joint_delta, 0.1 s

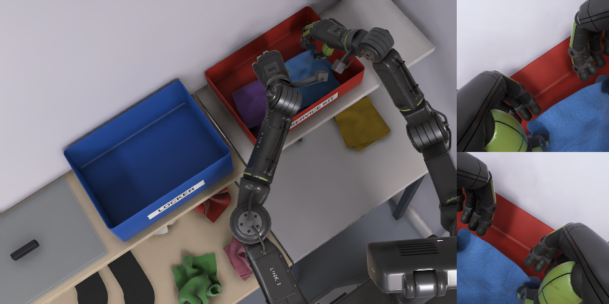R joints 72 24 -18 77 43 -85 12, 669 -229 441, 27 24 -93, 94 13 31, 26, tips 15 26 124, 21 67 126, 4 67 125, -13 67 121, -28 69 109. L joints 103 -4 -82 50 63 -58 53, 673 -126 437, 24 -24 -94, -94 17 -29, 25, tips 15 -27 124, 21 -67 125, 4 -67 125, -13 -67 122, -28 -70 109. Torso joints 468. Base. Camera -20 321 1932, 36 -13 -92, -55 -83 -10

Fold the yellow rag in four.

R523497500488500495496500t500500500i500500500m500500500r500500500l500500500 L514498511490504493487501t500500500i500500500m500500500r500500500l501501500 B500500500
